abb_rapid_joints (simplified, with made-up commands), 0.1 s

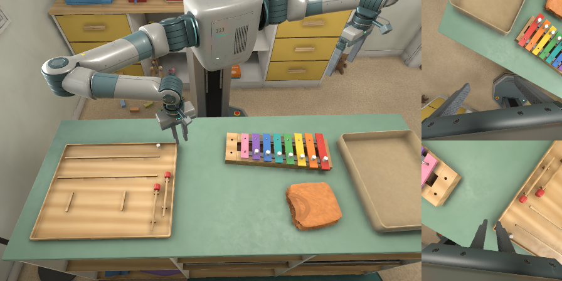R joints 111 72 -109 138 -85 86 61, 403 -349 874, 0 1 -100, 5 -100 -1, 25. L joints 110 65 -81 127 -67 106 -100, 431 333 1026, 0 0 -100, 24 -97 0, 128. Torso joints 589. Base. Camera 960 -454 1658, -53 22 -82, 40 92 -1
T_ROB_R: MoveAbsJ [111.3,72.4,-108.9,137.6,-84.8,85.8,61.5], v10, fine, tool0;
T_ROB_R: g_MoveTo 25.0;
T_ROB_L: MoveAbsJ [109.5,64.6,-80.6,126.5,-66.8,105.9,-100.3], v10, fine, tool0;
T_ROB_L: g_MoveTo 128.0;
Set_torso [589.1];
Set_base [0.0,0.0,0.0];

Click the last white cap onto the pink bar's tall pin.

T_ROB_R: MoveAbsJ [112.1,82.9,-108.6,139.2,-86.0,90.2,64.8], v500, fine, tool0;
T_ROB_L: MoveAbsJ [109.5,64.6,-80.6,126.5,-66.9,105.9,-100.2], v10, fine, tool0;
